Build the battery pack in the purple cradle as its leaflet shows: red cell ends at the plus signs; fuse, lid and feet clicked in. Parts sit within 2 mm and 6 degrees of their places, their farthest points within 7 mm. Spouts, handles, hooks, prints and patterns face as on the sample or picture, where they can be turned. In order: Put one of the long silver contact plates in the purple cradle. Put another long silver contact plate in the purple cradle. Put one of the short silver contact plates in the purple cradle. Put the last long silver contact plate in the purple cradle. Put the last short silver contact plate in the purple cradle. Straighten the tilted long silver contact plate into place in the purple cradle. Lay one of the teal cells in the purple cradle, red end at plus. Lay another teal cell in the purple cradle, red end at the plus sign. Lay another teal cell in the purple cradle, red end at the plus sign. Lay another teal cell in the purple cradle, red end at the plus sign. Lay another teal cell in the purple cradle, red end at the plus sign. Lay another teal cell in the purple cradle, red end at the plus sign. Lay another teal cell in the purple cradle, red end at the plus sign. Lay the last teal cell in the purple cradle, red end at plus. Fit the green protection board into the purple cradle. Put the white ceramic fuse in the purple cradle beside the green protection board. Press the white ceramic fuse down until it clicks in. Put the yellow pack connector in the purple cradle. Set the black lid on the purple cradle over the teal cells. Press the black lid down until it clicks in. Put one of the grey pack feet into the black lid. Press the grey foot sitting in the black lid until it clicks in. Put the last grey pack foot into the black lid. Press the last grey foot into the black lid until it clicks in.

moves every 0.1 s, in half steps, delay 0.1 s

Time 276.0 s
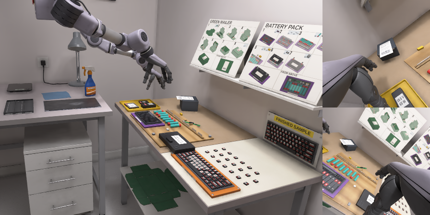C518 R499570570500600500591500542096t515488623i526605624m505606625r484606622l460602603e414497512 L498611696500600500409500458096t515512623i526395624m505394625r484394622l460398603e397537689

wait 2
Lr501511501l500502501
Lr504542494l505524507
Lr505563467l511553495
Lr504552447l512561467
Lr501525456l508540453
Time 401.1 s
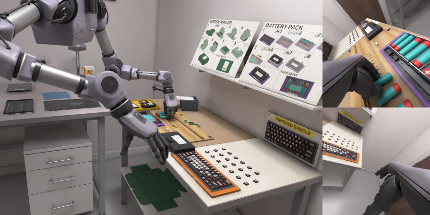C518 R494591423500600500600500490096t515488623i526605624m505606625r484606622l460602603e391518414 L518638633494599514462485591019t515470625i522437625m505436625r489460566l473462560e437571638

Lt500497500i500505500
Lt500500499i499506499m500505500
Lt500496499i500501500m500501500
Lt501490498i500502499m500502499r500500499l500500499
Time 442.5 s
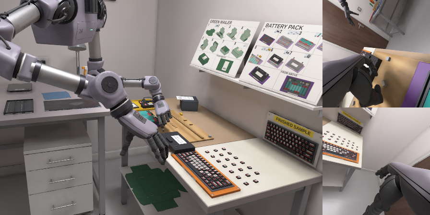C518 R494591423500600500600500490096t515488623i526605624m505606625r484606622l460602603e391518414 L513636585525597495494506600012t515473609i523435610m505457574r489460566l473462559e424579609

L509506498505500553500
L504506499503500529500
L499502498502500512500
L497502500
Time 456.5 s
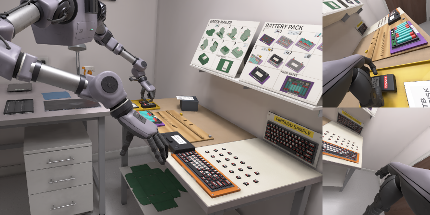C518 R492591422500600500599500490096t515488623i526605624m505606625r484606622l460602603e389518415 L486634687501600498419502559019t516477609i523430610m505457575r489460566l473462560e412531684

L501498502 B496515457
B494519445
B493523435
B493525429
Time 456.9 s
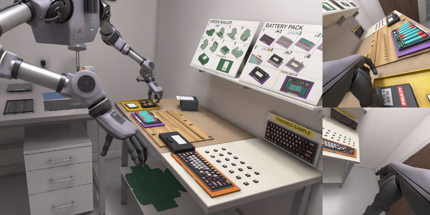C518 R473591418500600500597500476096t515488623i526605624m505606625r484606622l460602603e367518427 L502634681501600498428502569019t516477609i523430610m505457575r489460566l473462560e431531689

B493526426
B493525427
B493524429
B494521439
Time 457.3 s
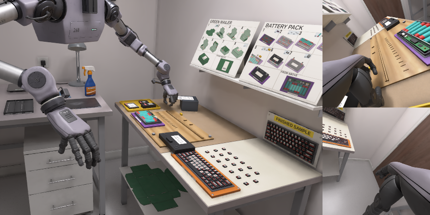C518 R440591417500600500590500456096t515488623i526605624m505606625r484606622l460602603e339518448 L526634667501600498445502583019t516477609i523430610m505457575r489460566l473462560e458531690

B495518449
B496514461
B497508475
hold
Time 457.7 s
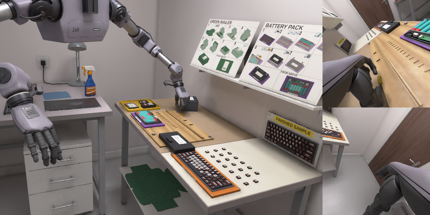C518 R420591420500600500583500444096t515488623i526605624m505606625r484606622l460602603e326518462 L540633656500600498457502590019t516477609i523430610m505457575r489460566l473462560e474531688

hold
hold
hold
hold
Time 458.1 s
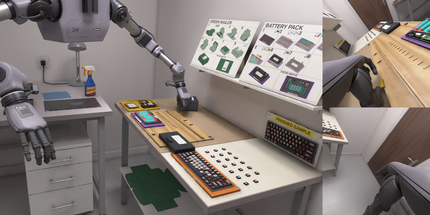C518 R419591420500600500582500443096t515488623i526605624m505606625r484606622l460602603e325518462 L540633655500600498458502591019t516477609i523430610m505457575r489460566l473462560e474531688

L502502499
L505518493
L508534488500502500500
L505538491
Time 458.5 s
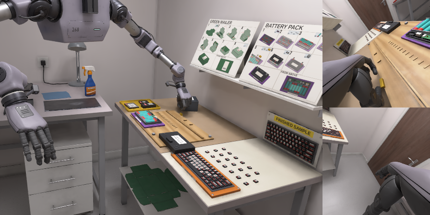C518 R419591420500600500582500443096t515488623i526605624m505606625r484606622l460602603e325518462 L541636654500600497458502591019t516477609i523430610m505457575r489460566l473462560e473537685

L502530496
L501516502
hold
hold
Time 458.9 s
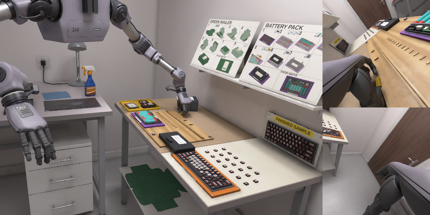C518 R419591420500600500582500443096t515488623i526605624m505606625r484606622l460602603e325518462 L542641653500600497458502591019t516477609i523430610m505457575r489460566l473462560e472542682

hold
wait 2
Lt500496500i500504500
Lt500495500i500505500
Li500505500
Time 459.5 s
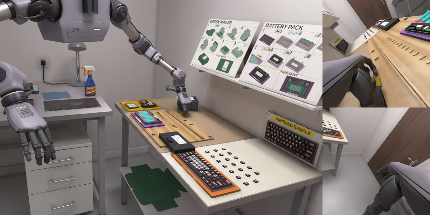C518 R419591420500600500582500443096t515488623i526605624m505606625r484606622l460602603e325518462 L542641653500600498458502591015t516475609i523433610m505457575r489460566l473462560e472542682

Li500505500
Li500505500
Lt500499500i500503500
Lt500501499i500502499m500500499l500500499
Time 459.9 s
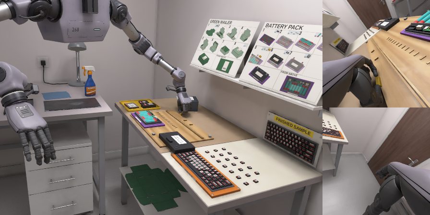C518 R419591420500600500582500443096t515488623i526605624m505606625r484606622l460602603e325518462 L542641653500600497458502591011t515473609i522437610m505457575r489460566l473462560e472542682

Lt501498498i500503498m500500497r500500497l500500497
hold
Lt501495499i500504499m500500497r500500497
L500498500t500496499m500500497r500500497l500500498
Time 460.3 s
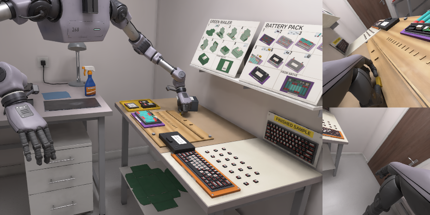C518 R419591420500600500582500443096t515488623i526605624m505606625r484606622l460602603e325518462 L542641653500600498458502591011t516473608i522438609m505456572r489460563l473462557e472542682

L499492498m500500497r500500497l500500498
L497478497m500500497l500500498
L496458495i500504498m500500497r500500497l500500498
L486452483500498500500
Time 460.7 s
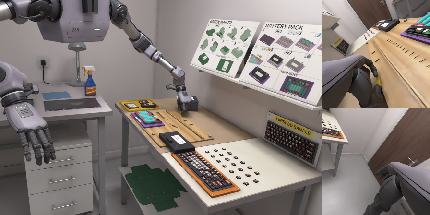C518 R419591420500600500582500443096t515488623i526605624m505606625r484606622l460602603e325518462 L541636653500600498458502591011t515473608i522438610m505456568r489460560l473462555e473536686

L469458463500496500500m500500497r500499498l500499498
L451470444500494500500
L441486432500492500500
L435496424498492501500m500499499r500499499l500499499
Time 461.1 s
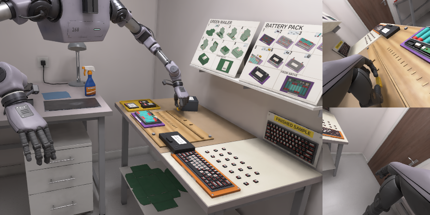C518 R419591420500600500582500443096t515488623i526605624m505606625r484606622l460602603e325518462 L532630643501600499455501589011t515473608i522438610m505456565r488459558l473461553e471525692

L433500423497492500500
L437500425499492498500
L437500425499490498500
L437500425500490500500
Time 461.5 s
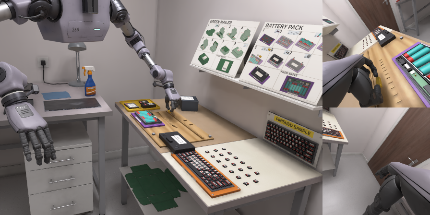C518 R419591420500600500582500443096t515488623i526605624m505606625r484606622l460602603e325518462 L518629626501600498449502586011t515473608i522438610m505455564r488458557l472460552e453538691

L437500427500492500500
L446506435500494500500
L458516449500494500500
L474518469
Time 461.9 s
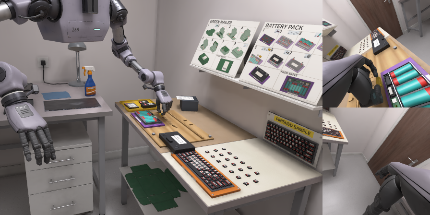C518 R419591420500600500582500443096t515488623i526605624m505606625r484606622l460602603e325518462 L507631613501600498445502583011t515473608i522438610m505455564r488458557l472460552e435553680

L490510488
hold
hold
hold
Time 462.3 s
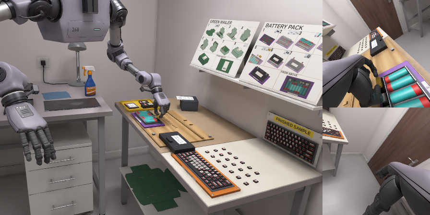C518 R419591420500600500582500443096t515488623i526605624m505606625r484606622l460602603e325518462 L506632611501600498444502583011t515473608i522438610m505455564r488458557l472460552e432555678

hold
hold
L500500503
hold
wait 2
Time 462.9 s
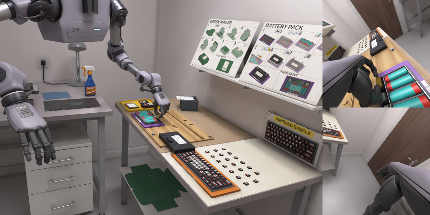C518 R419591420500600500582500443096t515488623i526605624m505606625r484606622l460602603e325518462 L506632612500600498444502583011t515473608i522438610m505455564r488458557l472460552e433554678

L500510500500500497500
L502520499
L500518497
L502508496
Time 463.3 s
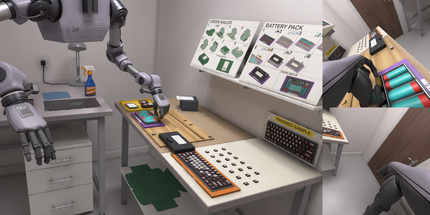C518 R419591420500600500582500443096t515488623i526605624m505606625r484606622l460602603e325518462 L506635611502600498444503583011t515473608i522438610m505455564r488458557l472460552e431556676

L502504499
L500504500
hold
hold
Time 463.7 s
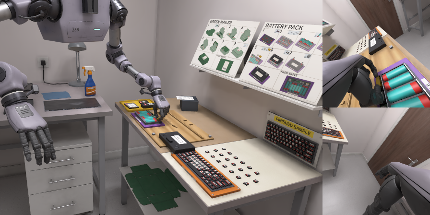C518 R419591420500600500582500443096t515488623i526605624m505606625r484606622l460602603e325518462 L506636611502600498444503583011t515473608i522438610m505455564r488458557l472460552e431557675

hold
Lt500498500i500503499
Lt501500500i500501500
Lt500501500i500499500
hold
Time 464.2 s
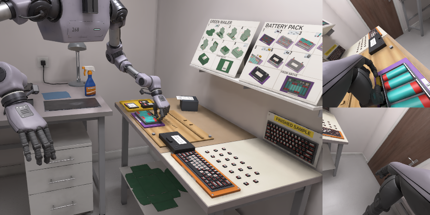C518 R419591420500600500582500443096t515488623i526605624m505606625r484606622l460602603e325518462 L506636611502600498444503583012t516473608i522438610m505455564r488458557l472460552e431557675

Lt500502500i500498500
Lt500503500i501495500m500501504r500501504l500501503
Lt500502500m500501507r500501505l500501504
Lt499500500m500501507r500501505l500502505
